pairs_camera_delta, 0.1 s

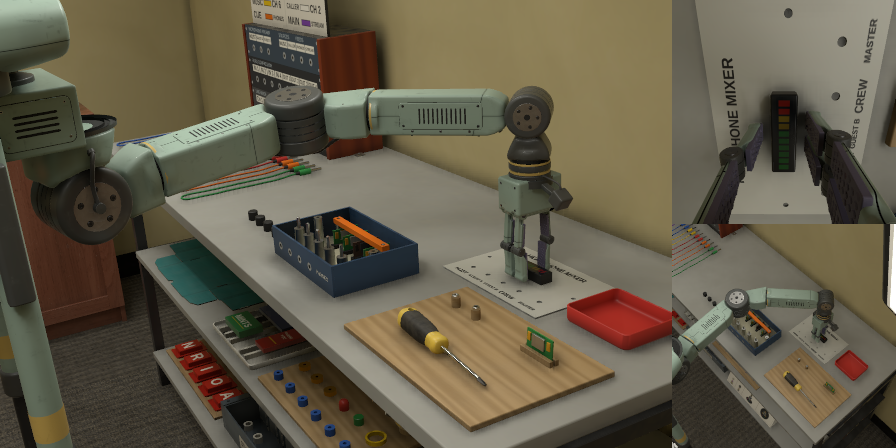R 310 62 1369, 8 94 34, -89 22 -40, 42. Base. Camera 576, -8 -94 -34

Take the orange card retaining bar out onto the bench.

position x=-1 y=-8 z=-3 rotation rx=+0.0 ry=+0.0 rz=-0.1
